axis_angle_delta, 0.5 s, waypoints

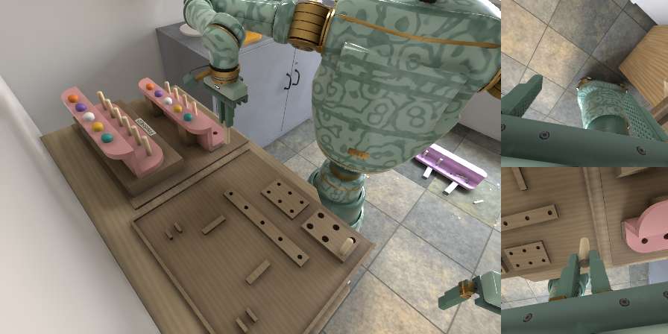R 309 -357 211, 1 1 -100, -36 -93 -1, 14. L 498 278 111, 0 0 -100, 0 -100 0, 110. Base. Camera 797 -83 638, -63 -25 -74, -42 91 5

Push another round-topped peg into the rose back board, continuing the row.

right position: -12.0 -14.6 -2.1; rotation: -0.85 0.51 -0.13 0.6; gripper: 0.0
left position: 0.0 0.0 0.0
base: 0.0 0.0 0.0
